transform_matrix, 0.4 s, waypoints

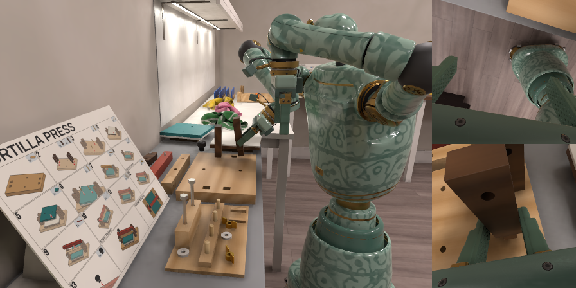R 461 -15 97, 69 -22 -69, -30 -95 0, 35. L 439 285 224, -1 0 -100, -26 -97 0, 110. Base. Camera 732 996 397, -17 -94 -29, -98 18 -1
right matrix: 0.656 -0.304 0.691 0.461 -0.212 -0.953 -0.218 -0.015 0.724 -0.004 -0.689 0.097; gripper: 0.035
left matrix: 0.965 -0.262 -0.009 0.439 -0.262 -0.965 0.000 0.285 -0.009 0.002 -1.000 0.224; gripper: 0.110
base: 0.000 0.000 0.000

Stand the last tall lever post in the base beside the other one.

right matrix: 0.550 -0.301 0.779 0.472 -0.176 -0.954 -0.244 -0.038 0.816 -0.003 -0.578 0.087; gripper: 0.025
